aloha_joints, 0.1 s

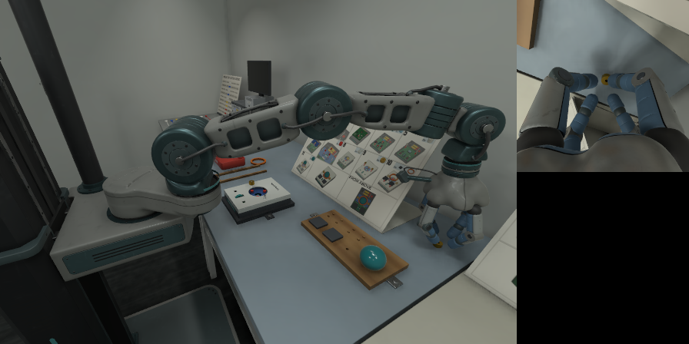R joints 43 -19 67 36 11 71 -21, 683 -375 843, 6 -9 -99, 97 -24 8, 28, tips 0 -23 157, 24 0 157, 0 24 158, -24 0 157. Torso joints 551. Base. Camera 122 -572 1224, 37 81 -45, 90 -43 -2
[0.758, -0.331, 1.169, 0.631, 0.187, 1.245, -0.358, 0.18, 0.000, -0.023, 0.157, 0.024, 0.000, 0.157, 0.000, 0.024, 0.158, -0.024, 0.000, 0.157, 0.551, 0.000, 0.000, 0.000]

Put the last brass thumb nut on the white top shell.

[0.758, -0.336, 1.174, 0.637, 0.189, 1.228, -0.357, 0.17, 0.000, -0.023, 0.157, 0.024, 0.000, 0.157, 0.000, 0.024, 0.158, -0.024, 0.000, 0.158, 0.551, 0.000, 0.000, 0.000]
